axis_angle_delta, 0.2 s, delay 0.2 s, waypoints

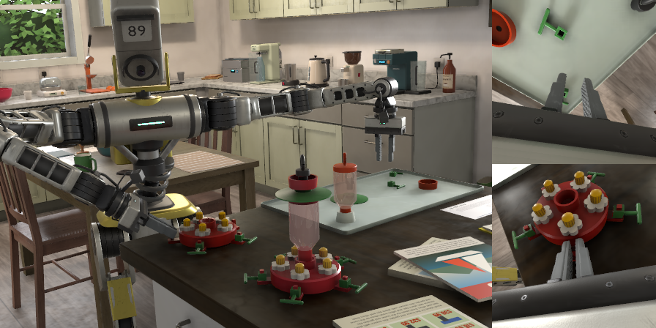R 425 -42 32, 17 81 -56, 98 -20 0, 7. L 208 681 78, 1 0 -100, -76 -65 0, 25. Base. Camera 1742 -346 486, -91 34 -22, 36 93 -5

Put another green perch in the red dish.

right position: 0.0 0.0 0.0; rotation: -0.70 -0.40 -0.58 0.9; gripper: 0.0
left position: -1.9 4.0 -1.7; rotation: 0.08 0.00 -1.00 7.0
base: -0.1 0.0 0.0
